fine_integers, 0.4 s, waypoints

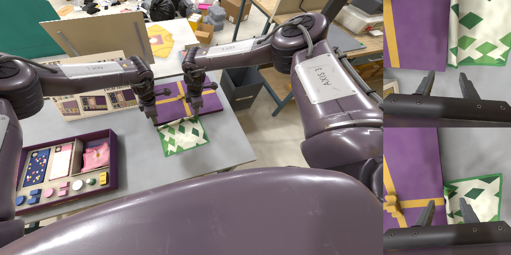R 555 -141 94, 0 0 -100, -100 -2 0, 50. L 554 63 99, 1 0 -100, -100 -1 -1, 50. Base. Head -14 60. Camera 123 -17 692, 48 -12 -87, -24 -97 0
55520,-14093,9420,22447,-21927,-30,4979,55380,6279,9888,-22308,21981,-71,4997,0,0,0,-2460,10479

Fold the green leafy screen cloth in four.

52927,-14244,9629,22436,-21933,-34,4979,52812,6263,10137,-22326,21999,23,4997,1,9,0,-2469,10476
